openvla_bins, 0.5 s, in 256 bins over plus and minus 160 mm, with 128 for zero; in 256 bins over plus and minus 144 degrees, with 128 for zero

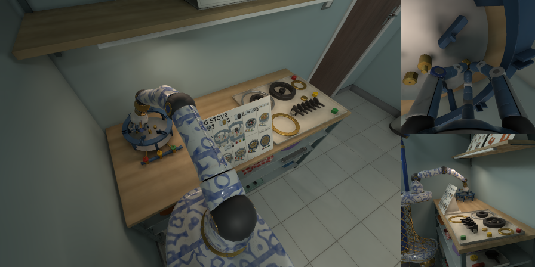R -362 -26 970, -40 55 73, -89 -42 -17, 7, tips 0 -11 146, 10 6 147, -11 6 147. Base. Camera 1599, 0 -61 -79

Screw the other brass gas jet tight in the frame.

128 128 129 108 157 165 17 128 127 128 128 128 128 128 128 128 128 128 128
